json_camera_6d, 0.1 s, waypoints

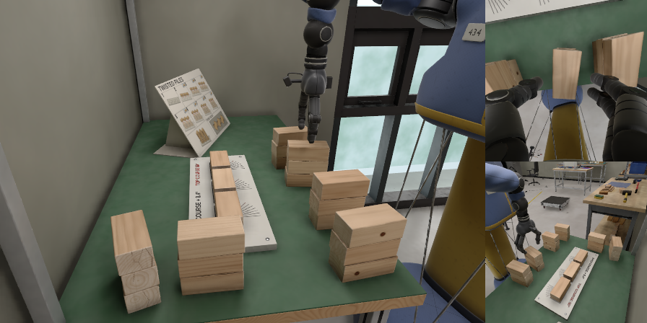R 198 -97 911, 0 90 43, 6 -43 90, 85, tips 0 -54 177, 15 53 178, -15 53 178. Base. Camera 486, 0 -90 -43
{"arm": {"position": [0.198, -0.097, 0.911], "rotation": [-0.998, -0.024, 0.051, 0.056, -0.432, 0.900], "gripper": 0.085, "thumb": [0.000, -0.054, 0.177], "index": [0.015, 0.053, 0.178], "middle": [-0.015, 0.053, 0.178]}, "base": [0.000, 0.000, 0.000]}

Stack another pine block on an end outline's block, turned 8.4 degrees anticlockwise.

{"arm": {"position": [0.198, -0.084, 0.917], "rotation": [-0.997, -0.027, 0.071, 0.075, -0.430, 0.900], "gripper": 0.077, "thumb": [0.000, -0.049, 0.177], "index": [0.015, 0.048, 0.178], "middle": [-0.015, 0.048, 0.178]}, "base": [0.000, 0.001, -0.001]}
